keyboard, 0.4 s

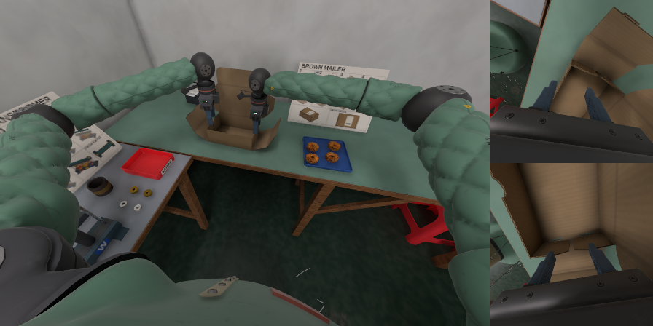R 57 463 644, 0 100 0, 25 0 97, 63. L -150 415 643, 1 100 -1, 2 1 100, 54. Base. Camera 550, 0 75 67, 100 0 0

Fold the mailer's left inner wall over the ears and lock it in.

L> a32 r21 w26 q17
